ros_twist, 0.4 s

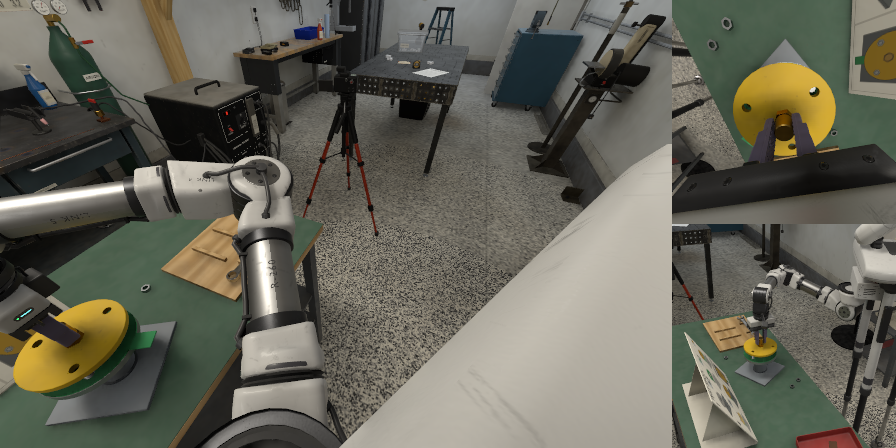R 640 206 167, 0 -1 -100, 86 51 0, 24. Base. Camera 238 -48 573, 59 -43 -68, -59 -81 0

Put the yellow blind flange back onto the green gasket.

twist: {linear: {x: 0.002, y: 0.000, z: -0.025}, angular: {x: 0.01, y: 0.01, z: 0.00}}
gripper: {position: 0.000}
cmd_vel: {linear: {x: 0.000, y: 0.000}, angular: {z: 0.000}}
